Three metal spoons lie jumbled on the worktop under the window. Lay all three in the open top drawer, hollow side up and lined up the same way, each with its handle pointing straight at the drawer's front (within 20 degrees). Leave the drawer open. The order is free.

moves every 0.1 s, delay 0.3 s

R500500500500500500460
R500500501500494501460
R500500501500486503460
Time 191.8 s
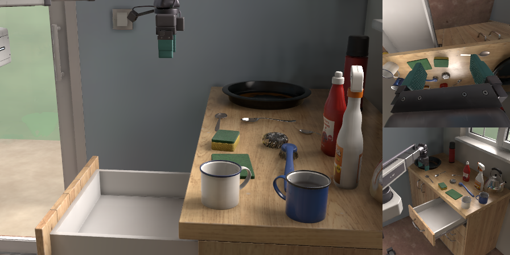C517 R484554591500600500504500600094e462506580

R500500500499475505500
R501499498498467507460
R502499496497463508464
R504499493496462508500
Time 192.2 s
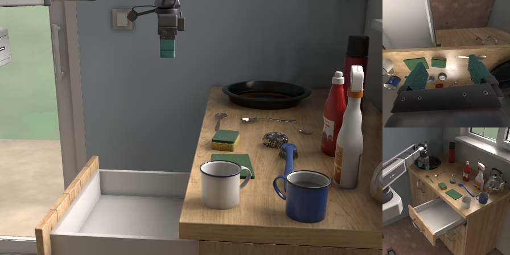C517 R484554592497600500491500600084e463506580

R507498490495462507500
R510498488494461507500
R514497487494461506500
R518497486493461505500
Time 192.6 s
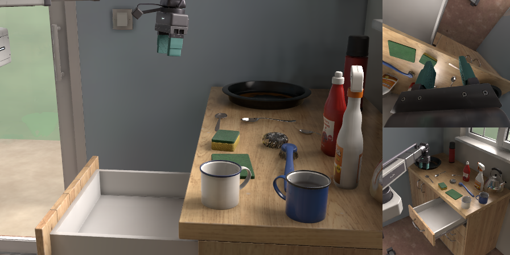C517 R485554590489599492444500583048e468506582

R522496486492461504500
R526496487492461503500
R530495489492462501500
R534495490491462500500
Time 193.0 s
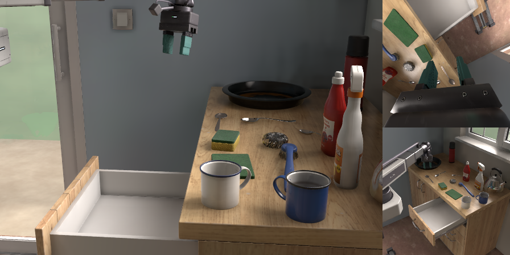C517 R491553584489597477409500541043e473506584

R538494494491461498500
R541495498491461497500
R543494503492461496500
R544494507493461496500
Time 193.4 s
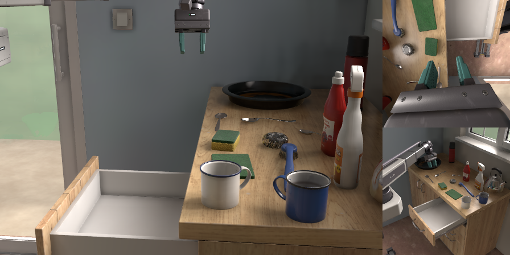C517 R504551580503593464401499489043e479506586

R545492513493460495500
R545492519494461493500
R543492525495461492500
R541492530496461492500
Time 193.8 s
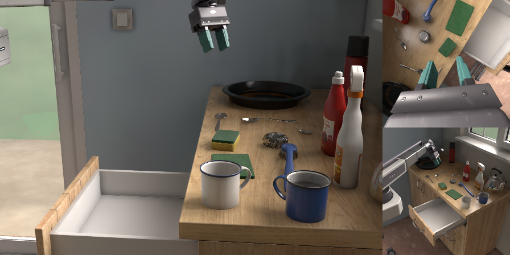C517 R521549581528589463421499439043e484506588

R538491535497461491500
R534491539499461491500
R527491538500464491500
R520492534501470493500
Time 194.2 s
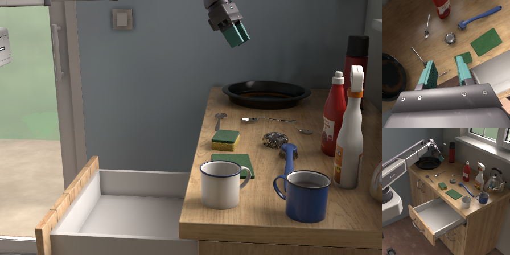C517 R538546591552583478463499407043e489506590

R512494524501481495500
R505497513501491497500
hold
hold
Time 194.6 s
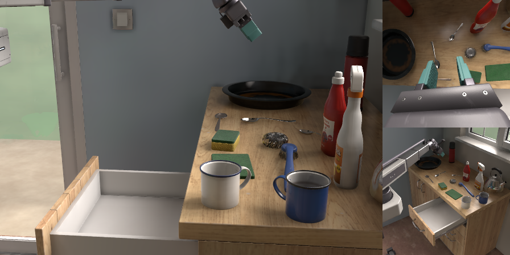C517 R548543605564577504508499400043e494506592

R500500500501500500500
hold
hold
B500502500
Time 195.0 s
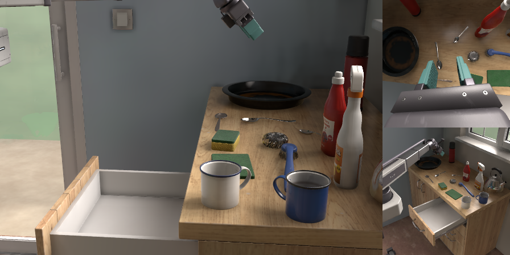C517 R549543607565576507512499401043e495506592

B501511500
B501526500
B502541500
B503550500
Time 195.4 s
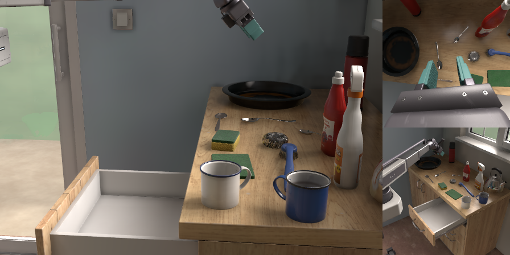C517 R549542607565576508512500401043e495506592

B502549500
B502539500
B502524501
hold
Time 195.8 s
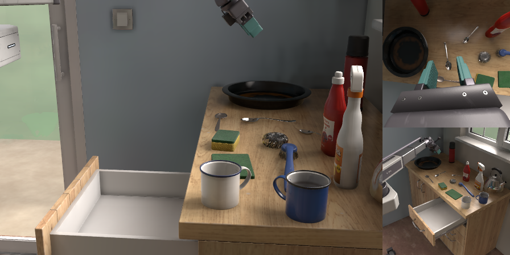C517 R550543625565576508512500401043e496506607

hold
hold
hold
hold
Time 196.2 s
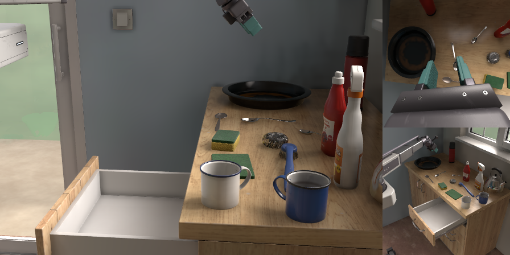C517 R551543634565576508512500401043e497506619

hold
hold
hold
hold
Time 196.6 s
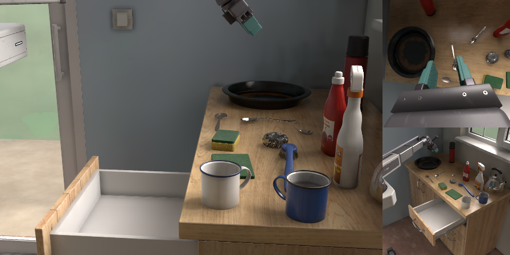C517 R551543633565576508512500401043e497506618

R500501500
R500504500e500504500
R500509500e500509500
R500515500e500514500
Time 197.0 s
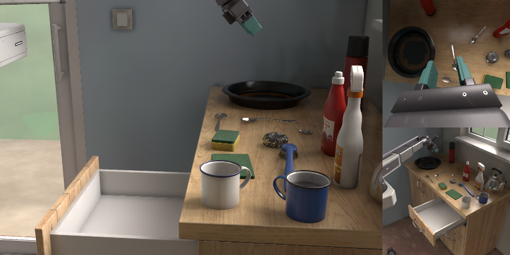C517 R551543633565576508512500401043e497506618

R500519500e500519500
R500524500e501522500
R500528500e502523500
R500531500e503524500
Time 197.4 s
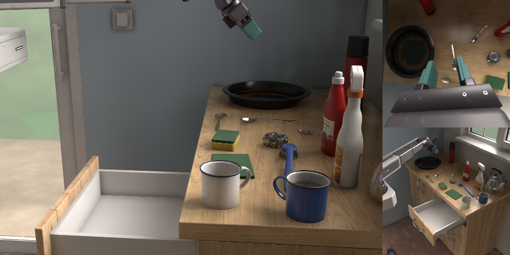C517 R551547633565576508512500401043e497509618

R500530500e502524500
R500529500e501524500
R500528500e500524500
R500528500e500524500
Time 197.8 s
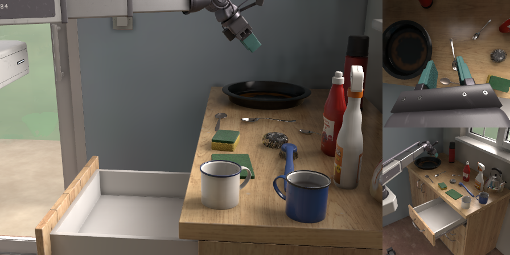C517 R551557633564577508512500401043e497518618

R500529500e501524500
R500529500e501524500
R500529500e501524500
R500529500e500524500
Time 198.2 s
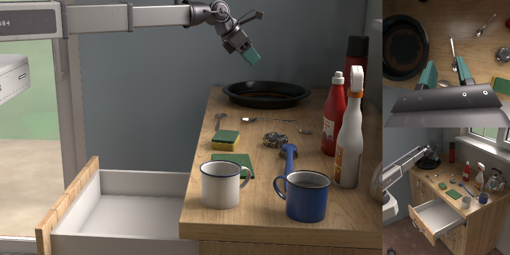C517 R551567633564577508512500401043e498528618

R500528500e500524500
R500528500e500524500
R500527500e500524500
R500529500e501524500
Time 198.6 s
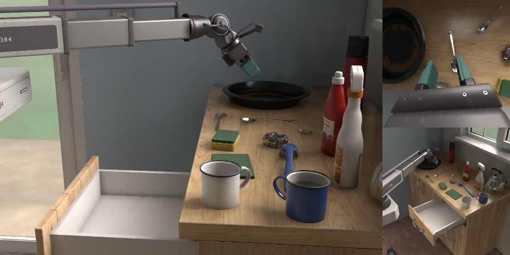C517 R551577633563577508512500401043e498538618

R500529500e501524500
R500529500e501524500
R500528500e500524500
R500527500e500524500
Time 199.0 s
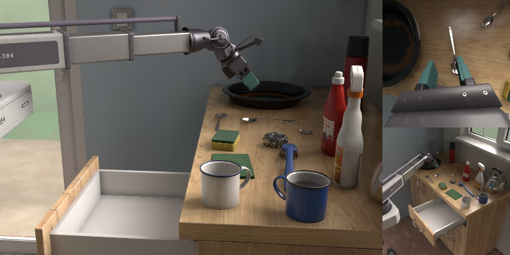C517 R551587633564577508512500401043e498548618

R500528500e500524500
R500527500e500524500
R500525500e499524500
R500520500e498522500
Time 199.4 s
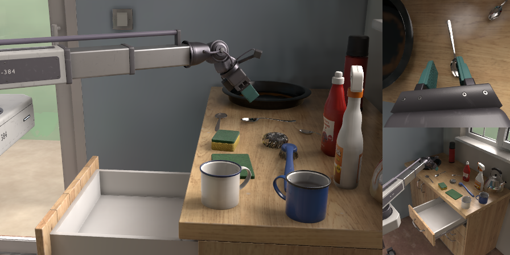C517 R551597633564577508512500401043e498558618

R500514500e498515500
R500507500e499507500
hold
hold
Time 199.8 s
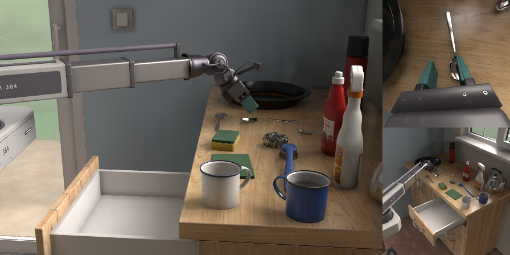C517 R551606633565576508512500401043e497568618

R506500497500500501486
R514502493500499502500
R521503490500499503500
R524505488499499504500
R521508492499499508500
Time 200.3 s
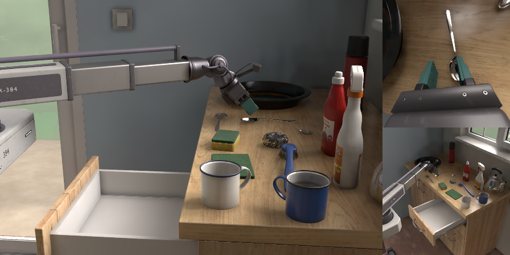C517 R552607633565576508512500401043e498570618

R516512496498500511500
R510511499498500512500
R505509500498500510500
R503507500499500508500
